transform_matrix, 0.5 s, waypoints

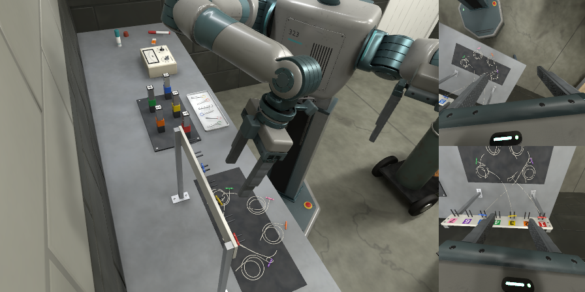R 650 55 386, 22 -20 -95, 67 74 0, 86. L 471 341 494, 0 0 -100, 0 100 0, 128. Camera 1043 224 921, -60 -34 -72, -54 84 5
right matrix: -0.710 0.668 0.223 0.650 0.638 0.744 -0.197 0.055 -0.298 0.002 -0.955 0.386; gripper: 0.086
left matrix: -1.000 0.001 -0.002 0.471 0.001 1.000 -0.003 0.341 0.002 -0.003 -1.000 0.494; gripper: 0.128

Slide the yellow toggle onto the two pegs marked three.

right matrix: -0.711 0.669 0.219 0.639 0.638 0.743 -0.200 0.062 -0.296 -0.002 -0.955 0.407
left matrix: -1.000 0.001 -0.001 0.472 0.001 1.000 -0.002 0.340 0.001 -0.002 -1.000 0.494
